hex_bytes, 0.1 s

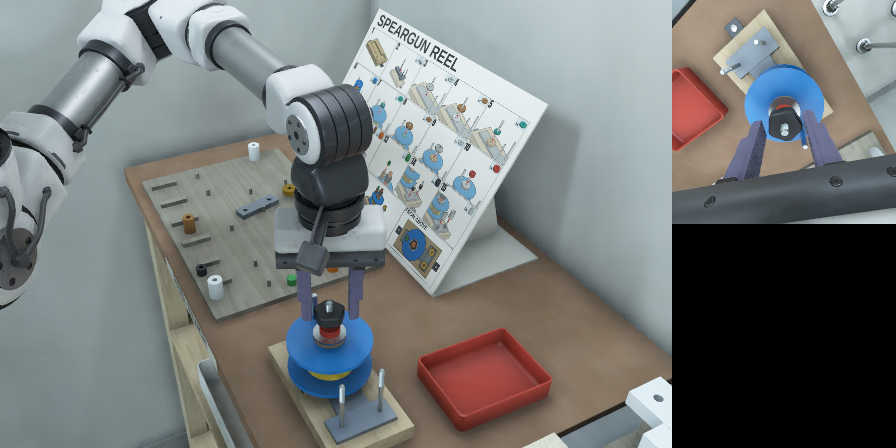R -6 514 561, 0 100 0, -100 0 -5, 41. Base. Camera 1503, 0 58 81, 100 0 0

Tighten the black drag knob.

800802807800800800FE2800800800
